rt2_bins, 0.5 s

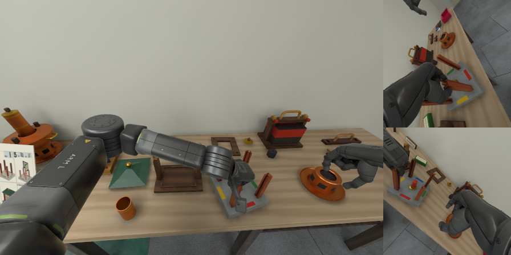R 399 -338 303, 0 -1 -100, 91 42 -1, 25, tips 15 19 124, 15 75 125, 6 43 74, -10 40 66, -21 39 59. L 392 -83 182, 17 7 -98, -49 87 -2, 3, tips 14 -37 122, 15 -65 125, 7 -45 63, -10 -43 56, -22 -42 51. Base. Camera 78 15 661, 78 16 -60, 20 -98 0

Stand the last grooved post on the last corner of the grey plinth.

0 128 128 128 128 128 128 188 128 128 128 128 128 128 128 128 128 128 128 128 128 128 128 128 126 118 128 128 128 255 128 128 128 128 128 128 128 128 128 128 128 128 128 128 128 128 128 128
